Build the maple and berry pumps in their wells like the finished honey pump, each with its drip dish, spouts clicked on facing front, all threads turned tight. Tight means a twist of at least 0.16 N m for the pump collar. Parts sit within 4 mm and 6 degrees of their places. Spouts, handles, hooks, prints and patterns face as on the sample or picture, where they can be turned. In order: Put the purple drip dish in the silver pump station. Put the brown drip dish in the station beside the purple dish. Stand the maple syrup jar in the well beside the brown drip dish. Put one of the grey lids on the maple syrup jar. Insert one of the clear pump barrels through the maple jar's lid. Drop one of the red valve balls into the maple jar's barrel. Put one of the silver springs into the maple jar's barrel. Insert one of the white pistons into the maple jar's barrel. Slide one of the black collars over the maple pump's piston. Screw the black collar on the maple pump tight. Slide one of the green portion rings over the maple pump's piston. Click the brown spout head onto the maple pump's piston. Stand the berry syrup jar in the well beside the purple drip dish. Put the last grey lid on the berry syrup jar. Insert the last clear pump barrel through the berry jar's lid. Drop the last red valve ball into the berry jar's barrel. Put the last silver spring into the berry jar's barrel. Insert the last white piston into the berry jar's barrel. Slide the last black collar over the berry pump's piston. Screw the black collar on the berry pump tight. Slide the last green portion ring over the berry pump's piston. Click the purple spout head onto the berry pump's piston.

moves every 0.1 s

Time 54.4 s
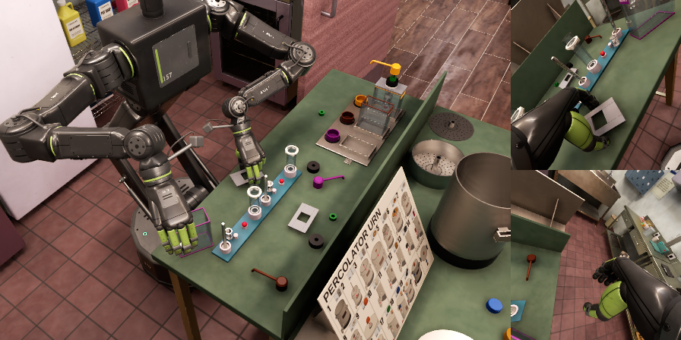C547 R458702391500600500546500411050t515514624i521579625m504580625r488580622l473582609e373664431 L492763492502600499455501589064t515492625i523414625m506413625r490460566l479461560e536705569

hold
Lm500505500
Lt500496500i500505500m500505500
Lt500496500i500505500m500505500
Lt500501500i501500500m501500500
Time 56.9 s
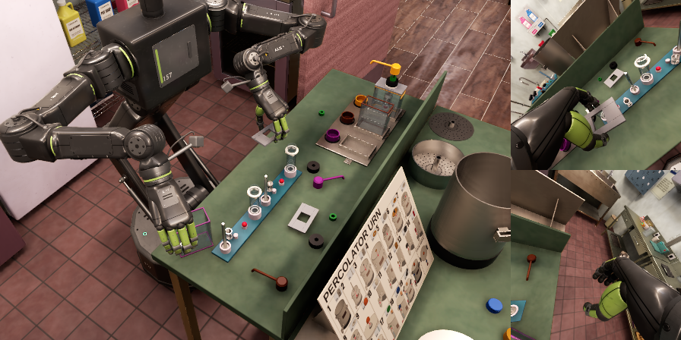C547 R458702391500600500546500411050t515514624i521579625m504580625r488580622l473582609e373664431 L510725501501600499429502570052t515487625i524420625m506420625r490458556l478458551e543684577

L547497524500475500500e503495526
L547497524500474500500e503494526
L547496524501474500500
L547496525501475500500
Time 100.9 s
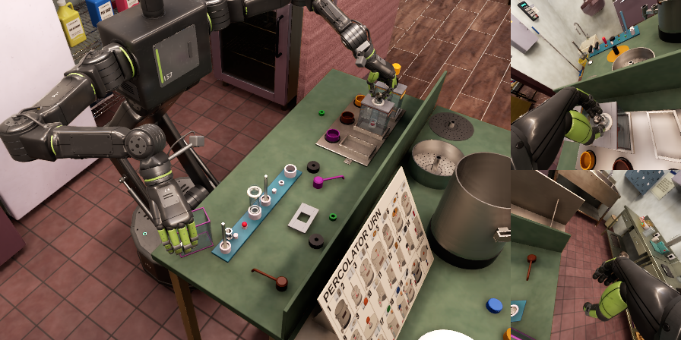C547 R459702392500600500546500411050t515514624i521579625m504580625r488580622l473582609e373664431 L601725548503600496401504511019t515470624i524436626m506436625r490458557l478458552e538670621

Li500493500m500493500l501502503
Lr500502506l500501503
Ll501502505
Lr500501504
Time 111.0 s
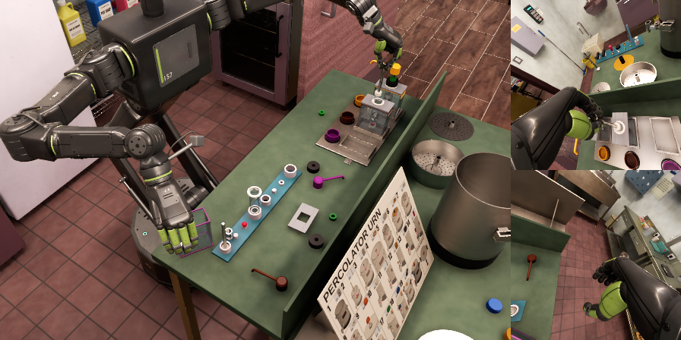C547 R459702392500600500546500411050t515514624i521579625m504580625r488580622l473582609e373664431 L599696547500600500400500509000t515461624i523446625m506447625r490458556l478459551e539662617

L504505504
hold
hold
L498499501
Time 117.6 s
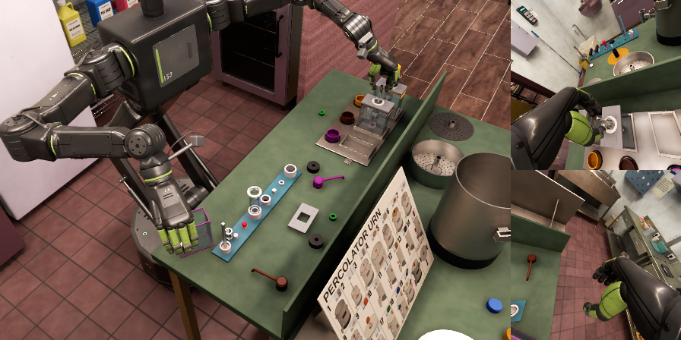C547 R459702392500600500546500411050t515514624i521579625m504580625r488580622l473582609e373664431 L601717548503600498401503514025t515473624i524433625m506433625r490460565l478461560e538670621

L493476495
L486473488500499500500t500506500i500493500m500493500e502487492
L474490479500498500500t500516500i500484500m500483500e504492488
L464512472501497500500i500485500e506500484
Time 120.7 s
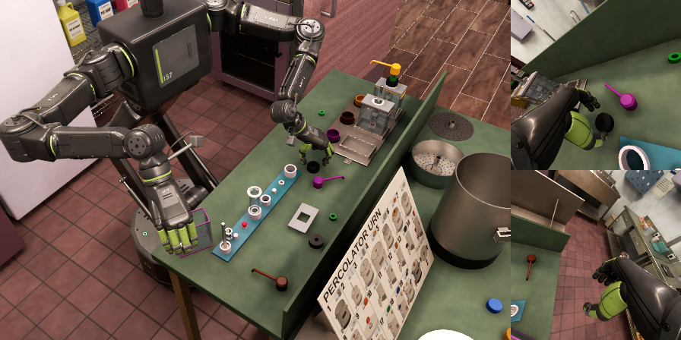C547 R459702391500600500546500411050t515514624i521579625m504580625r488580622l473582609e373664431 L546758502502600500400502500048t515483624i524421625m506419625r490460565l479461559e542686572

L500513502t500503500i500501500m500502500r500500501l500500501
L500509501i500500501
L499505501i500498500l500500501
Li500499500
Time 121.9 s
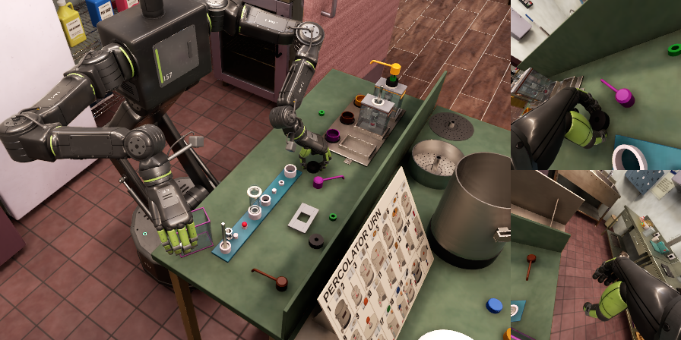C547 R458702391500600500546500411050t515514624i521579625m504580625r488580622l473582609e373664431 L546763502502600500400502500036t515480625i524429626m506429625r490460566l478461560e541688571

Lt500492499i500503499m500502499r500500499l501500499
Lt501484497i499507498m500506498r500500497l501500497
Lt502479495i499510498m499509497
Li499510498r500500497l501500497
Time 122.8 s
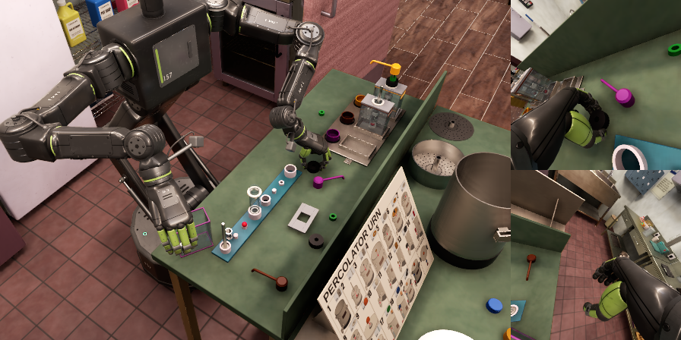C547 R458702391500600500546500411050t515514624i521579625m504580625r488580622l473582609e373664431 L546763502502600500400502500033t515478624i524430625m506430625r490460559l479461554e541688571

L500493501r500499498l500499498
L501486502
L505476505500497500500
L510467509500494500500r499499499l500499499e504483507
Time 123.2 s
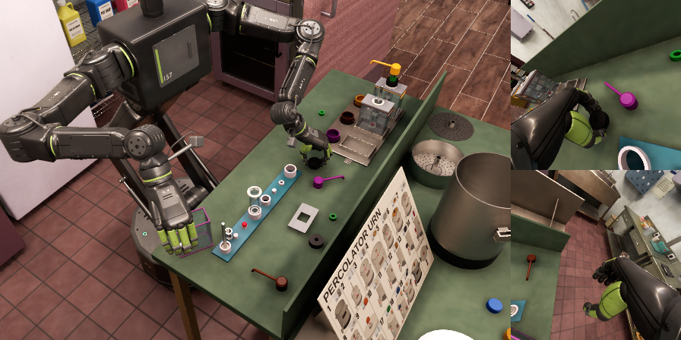C547 R458702391500600500546500411050t515514624i521579625m504580625r488580622l473582609e373664431 L547757503502600500400502498033t515478624i524430625m506430625r490459558l479460552e542686573

L518463515500490500500e505479512
L524463521500486501500
L529466525500483501500r500499499l500499499
L532468527500482500500
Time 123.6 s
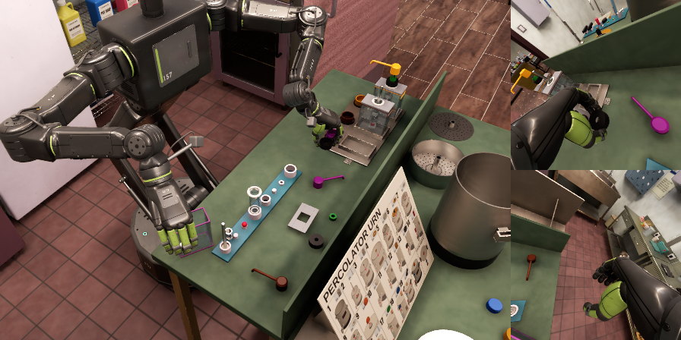C547 R458702391500600500546500411050t515514624i521579625m504580625r488580622l473582609e373664431 L557741511501600500402501478033t515478624i524430625m506430625r490458557l478459551e544678580

L532470528500481500500
L532471528500480500500e502487514
Re501499500 L532472528500481500500e501486511
L533471527500481500500e500486510
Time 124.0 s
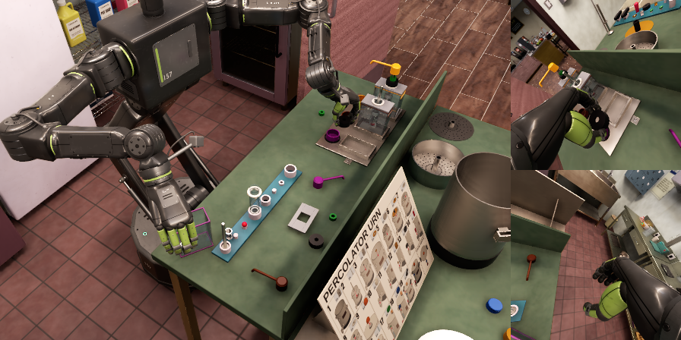C547 R458702391500600500546500411050t515514624i521579625m504580625r488580622l473582609e373664431 L571729523500600500413500451033t515478624i524430625m506430625r490458556l478458551e545672587

L533471528501481500500
L533470528501481500500
L532471527500481500500e499483500
L532471528500481499500e498479499
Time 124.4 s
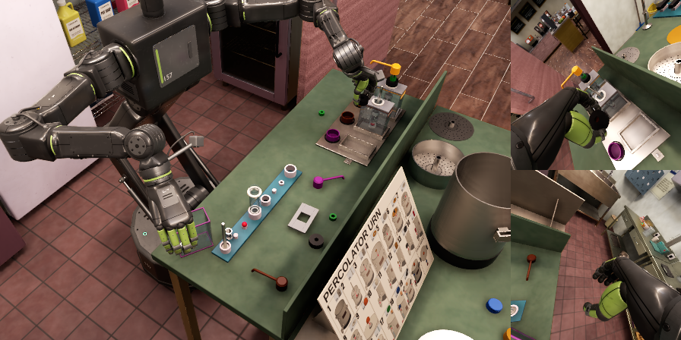C547 R459702391500600500546500411050t515514624i521579625m504580625r488580622l473582609e373664431 L585717535499600500430500428033t515478624i524430625m506430625r490458556l478458551e545666590

L531471527500482499500e498479494
L528474525501483500500e497484492
L523477521501486499500
L519482517500489499500
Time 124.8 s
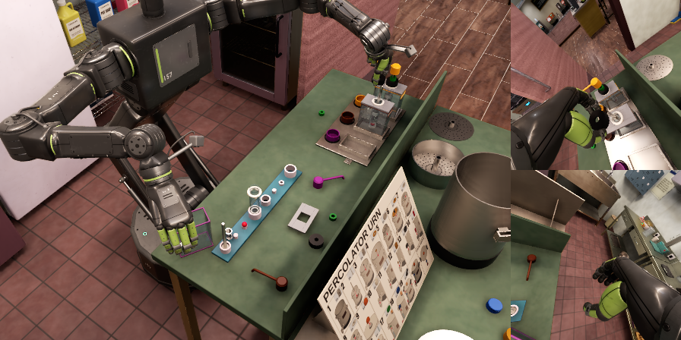C547 R459702391500600500546500411050t515514624i521579625m504580625r488580622l473582609e373664431 L597705545499600500451500413033t515478624i524430625m506430625r490458556l478458551e543659588

L513488511500492499500
L507493507500495500500
L502496504
hold
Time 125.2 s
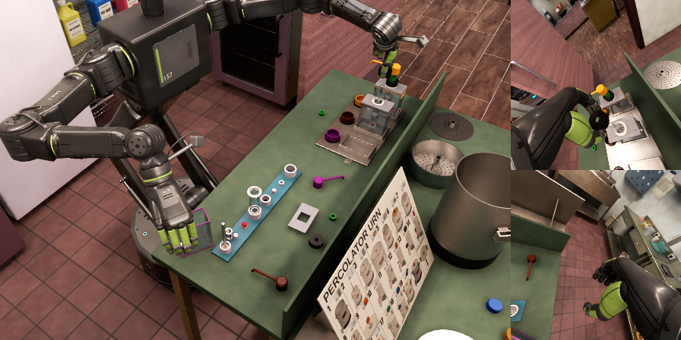C547 R459702391500600500546500411050t515514624i521579625m504580625r488580622l473582609e373664431 L601702548499600500458500409033t515478624i524430625m506430625r490458556l478458551e543658585

L499499501500500499500
hold
hold
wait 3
L498499500
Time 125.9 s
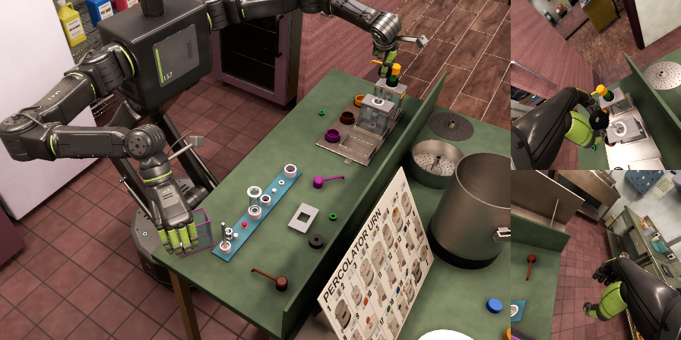C547 R459702391500600500546500411050t515514624i521579625m504580625r488580622l473582609e373664431 L601702548500600500458500409033t515478624i524430625m506430625r490458556l478458551e543658586

hold
hold
hold
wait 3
L500504501500502500500
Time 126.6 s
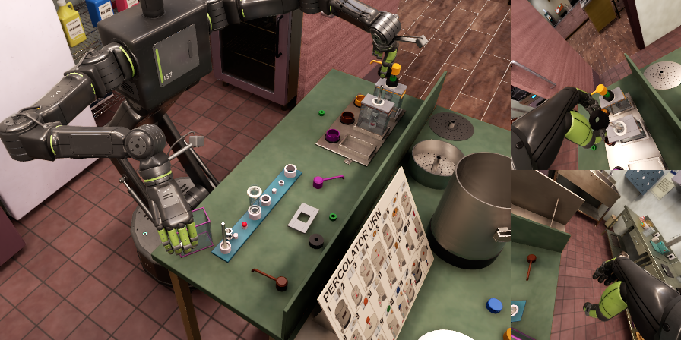C547 R459702391500600500546500411050t515514624i521579625m504580625r488580622l473582609e373664431 L601702548500600500458500409033t515478624i524430625m506430625r490458556l478458551e543658586

L500509501501503500500
L500514502
L500518502
L500519501
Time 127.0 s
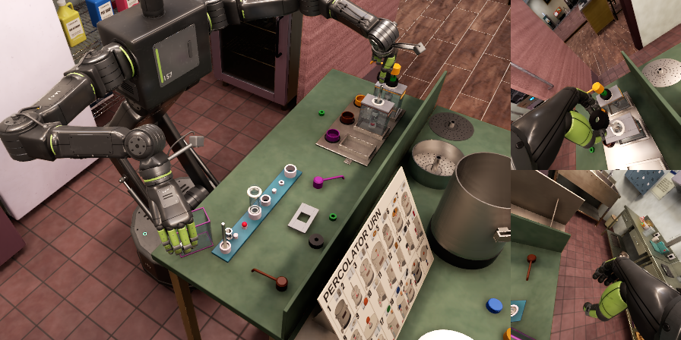C547 R459702391500600500546500411050t515514624i521579625m504580625r488580622l473582609e373664431 L601707548500600501456501410033t515478624i524430625m506430625r490458556l478458551e544661586

L499518501
L499513501
L499508501
L499503501
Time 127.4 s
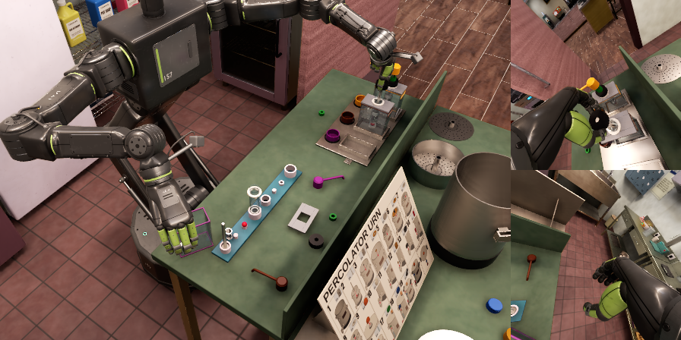C547 R459702391500600500546500411050t515514624i521579625m504580625r488580622l473582609e373664431 L602715548500600501456501410033t515478624i524430625m506430625r490458556l478458551e544664587

hold
hold
hold
L499501501500502500500
L499503501500503500500
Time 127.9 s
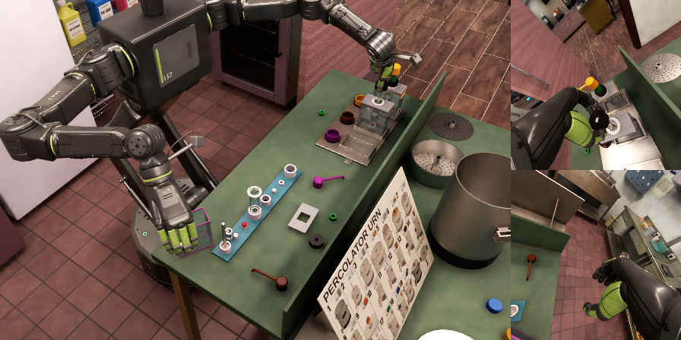C547 R459702391500600500546500411050t515514624i521579625m504580625r488580622l473582609e373664431 L602715548500600501455501411033t515478624i524430625m506430625r490458556l478458551e544665587

L499504501
L500505501499501500500e500499499
L500505501
L499504501
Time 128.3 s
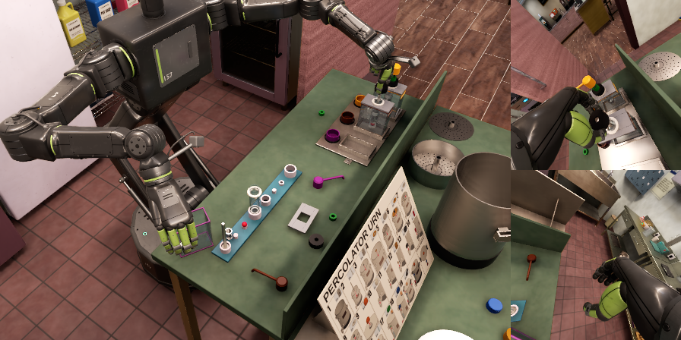C547 R459702391500600500546500411050t515514624i521579625m504580625r488580622l473582609e373664431 L602718548500600501453500412033t515478624i524430625m506430625r490458556l478458551e544665588

L499504501
L499504501
L499504501
L499505501
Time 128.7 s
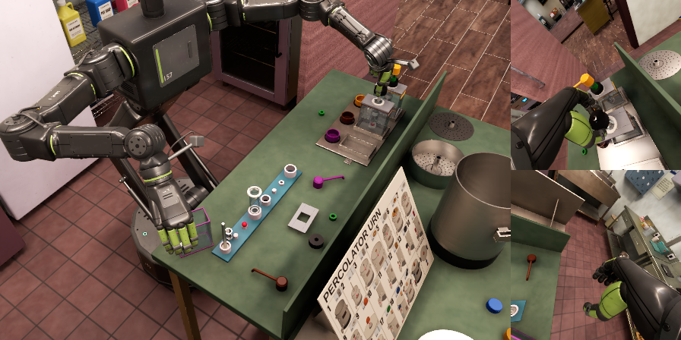C547 R459702391500600500546500411050t515514624i521579625m504580625r488580622l473582609e373664431 L601720548500600501453500412033t515478624i524430625m506430625r490458556l478458551e544666588

L499505501
L499504501
L499504501
L499504501
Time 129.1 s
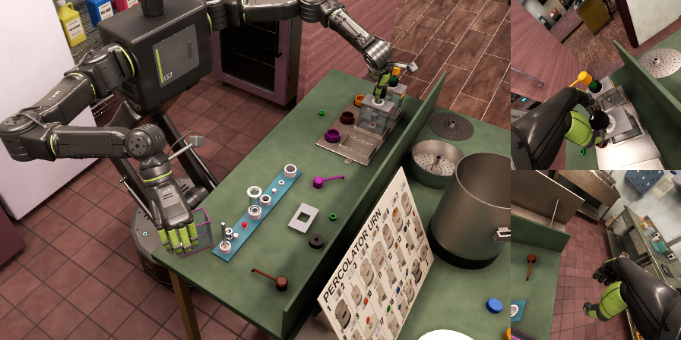C547 R459702391500600500546500411050t515514624i521579625m504580625r488580622l473582609e373664431 L601723548500600501453500412033t515478624i524430625m506430625r490458556l478458551e545667588

L499504501
L499504501
L500505501
L500505501
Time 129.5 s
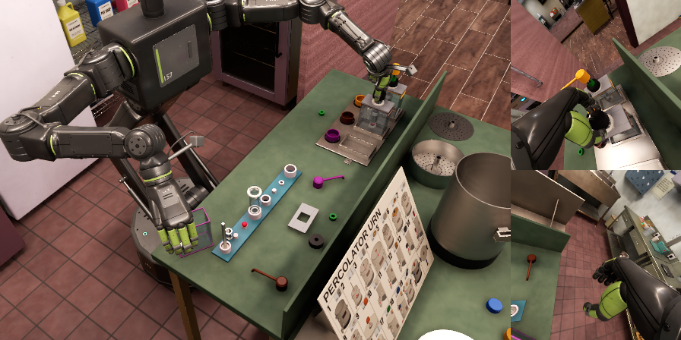C547 R459702391500600500546500411050t515514624i521579625m504580625r488580622l473582609e373664431 L602725548500600501453500412033t515478624i524430625m506430625r490458556l478458551e545668588

L499504501
L499504501
L500499501
hold
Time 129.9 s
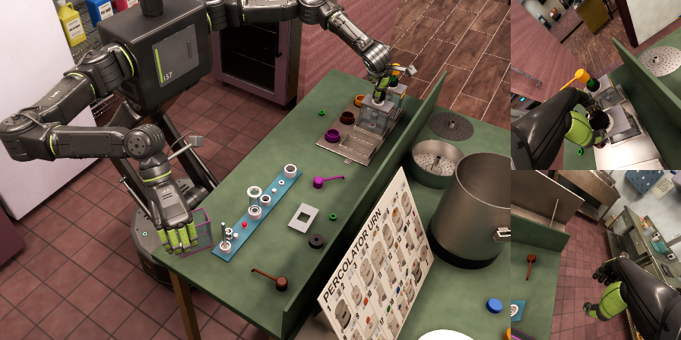C547 R458702391500600500546500411050t515514624i521579625m504580625r488580622l473582609e373664431 L602725548500600500453500412033t515478624i524430625m506430625r490458556l478458551e545669588

hold
L499499501
hold
hold
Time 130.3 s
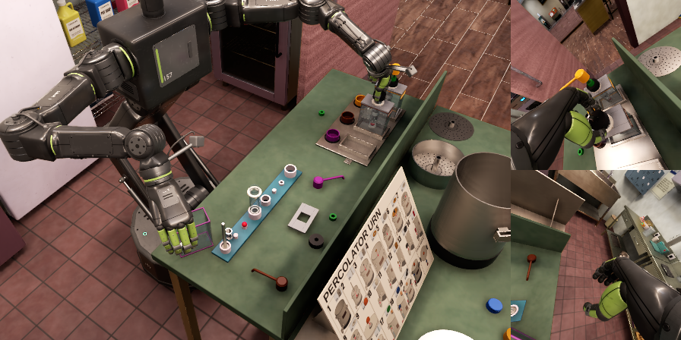C547 R459702391500600500546500411050t515514624i521579625m504580625r488580622l473582609e373664431 L602726548500600500453500412033t515478624i524430625m506430625r490458556l478458551e545669588

L499500501500511500500t503476493i498513497m500511497r500499500
L499501501500524500500t504473492i498514496m500512496
L499500501500536500500
L499498501500544500500t503473492i499515496
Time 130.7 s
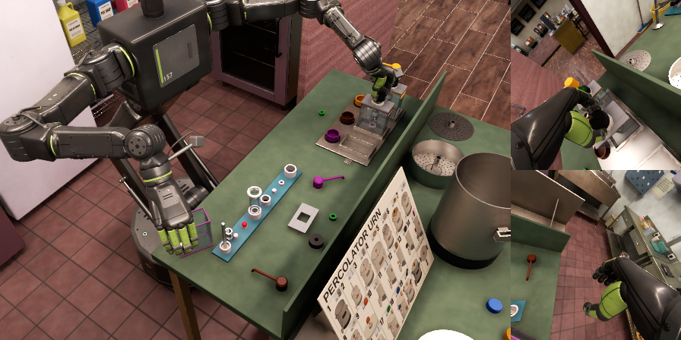C547 R459702391500600500546500411050t515514624i521579625m504580625r488580622l473582609e373664431 L602726548500600501421501438033t516478624i523430625m506430625r490457556l478458551e544668597

L499498501500547500500e493496543
L499499500499548500500
L499499500499548500500
L500499500500547500500
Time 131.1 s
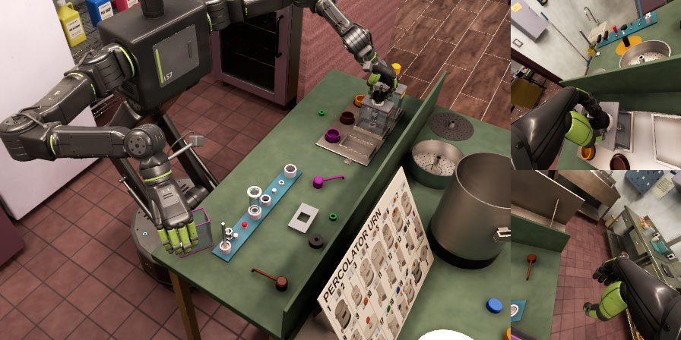C547 R459702392500600500546500411050t515514624i521579625m504580625r488580622l473582609e373664431 L601726548501600501400501505033t516478624i524430625m506430625r490457556l478458551e540668615

L500499500500545500500
L500499500499543500500
L500499500499540500500e495501511
L500498500499538500500
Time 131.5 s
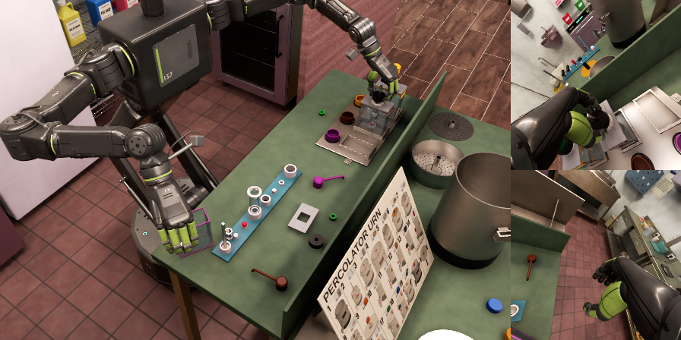C547 R459702392500600500546500411050t515514624i521579625m504580625r488580622l473582609e373664431 L602726548501600500419501558033t516478624i524430625m506430625r490457556l478458551e537670624

L500498500500536500500
L499499501500536500500
L499498500500536500500t501473491
Re500500500 L499498500500538500500e509515479
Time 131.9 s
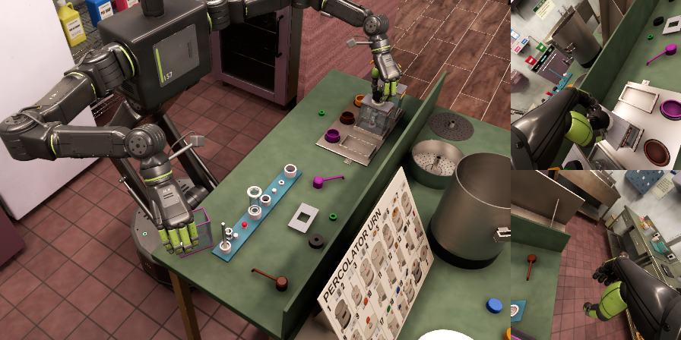C547 R459702392500600500546500411050t515514624i521579625m504580625r488580622l473582609e373664431 L602726548501600500466501594033t517477624i524430625m506430625r490457556l478458551e538672621

L498498500500543500500
L498499500500545500500
L499498499500540500500
L498498500500530500500t500483496i498509498m500507498
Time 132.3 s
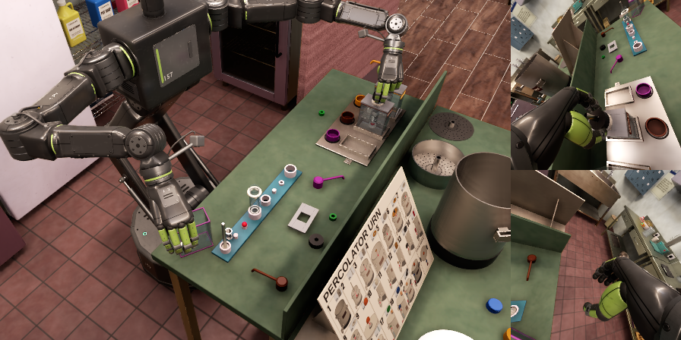C547 R459702392500600500546500411050t515514624i521579625m504580625r488580622l473582609e373664431 L602726547500600498526502597033t516477624i524430625m506430625r490457556l478458551e544677604

L498497501500517499500t500497500i500501500m500501500
L498496502t500502500i500498500m500498500
L498497502501499500500t500503500i500496500m500496500
L499498501500493500500t500505500i500494500m500494500r500501501l500501501
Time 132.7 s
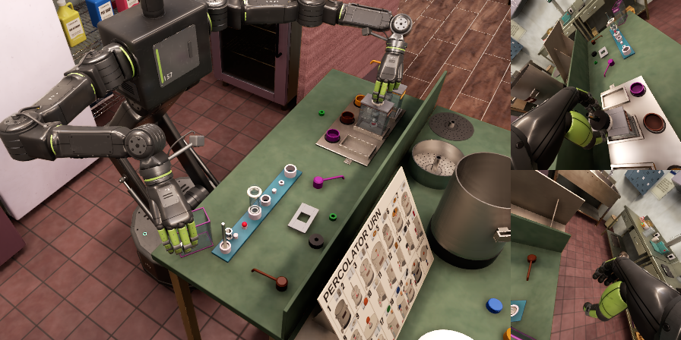C547 R459702392500600500546500411050t515514624i521579625m504580625r488580622l473582609e373664431 L601725547500600499533501594039t516481624i524427626m506427625r490457556l478458551e544677598

L500499501500484500500t499504500m500495500r500502504
L499499501500474500500i500498500r500501503l500501504
L499499501500463499500t499500500r500501507l501501503
L499499501500457499500r500501505l501501506e488492544
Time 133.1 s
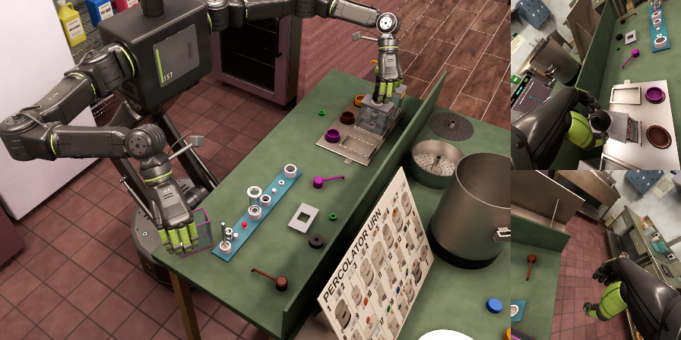C547 R459702392500600500546500411050t515514624i521579625m504580625r488580622l473582609e373664431 L602725548501600500489500599046t516484624i524423626m506423625r490459562l478460554e541677613

L498499501499459500500r500501505
L498499500499461500500l500501504
L499499500499462500500r500500502l500500502
L500498500499462500500
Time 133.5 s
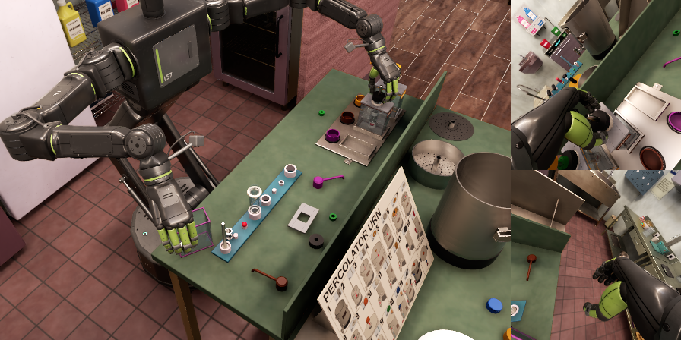C547 R459702392500600500546500411050t515514624i521579625m504580625r488580622l473582609e373664431 L602726548501600500436501576045t515483624i524423626m506423625r490460566l478461559e537674624

L500498500500462500500
L499499500500460500500
L499499501500458499500
L499499501500456499500
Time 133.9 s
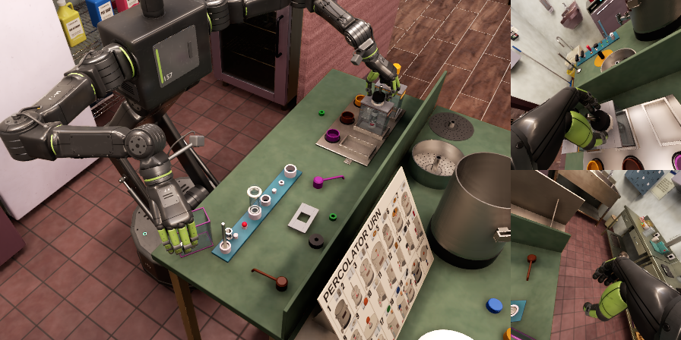C547 R459702392500600500546500411050t515514624i521579625m504580625r488580622l473582609e373664431 L602726548501600500403501526045t515483624i524423626m506423625r490460566l478461559e538673622

L499498501500454500500
L500499501500452500500
L500499501500451500500
L499499500500451500500e510498453
